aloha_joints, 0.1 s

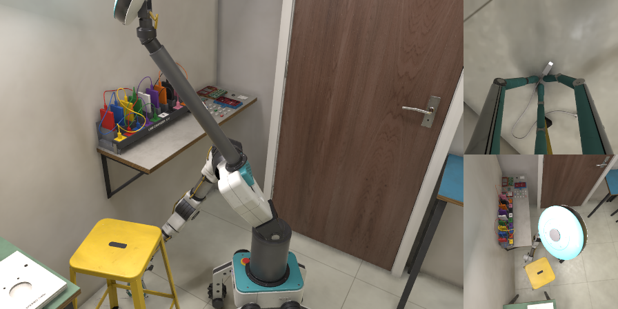R joints 56 12 -56 40 34 -50 -57, 615 -209 11, 0 0 -100, 8 100 0, 11, tips 0 -12 199, 11 6 199, -10 6 199. Torso joints 16. Base. Camera 324 1204 1737, -10 -85 -52, -100 9 4
[0.976, 0.208, -0.970, 0.705, 0.592, -0.877, -0.990, 0.06, 0.000, -0.012, 0.199, 0.011, 0.006, 0.199, -0.010, 0.006, 0.199, 0.016, 0.000, 0.000, 0.000]

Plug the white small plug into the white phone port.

[0.983, 0.195, -0.973, 0.673, 0.600, -0.858, -1.001, 0.00, 0.000, -0.008, 0.200, 0.008, 0.005, 0.200, -0.007, 0.004, 0.200, 0.015, 0.000, 0.000, 0.000]
